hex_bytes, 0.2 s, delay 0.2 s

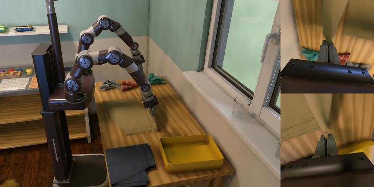R 99 927 1395, 27 96 6, 95 -28 17, 9. L 17 811 1817, 27 96 6, -95 28 -17, 6. Base. Camera 1074, 1 49 87, 100 -1 0

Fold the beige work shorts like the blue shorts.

78B8778247FF7F282DF3587A70D8457FA815846EE97437D2845
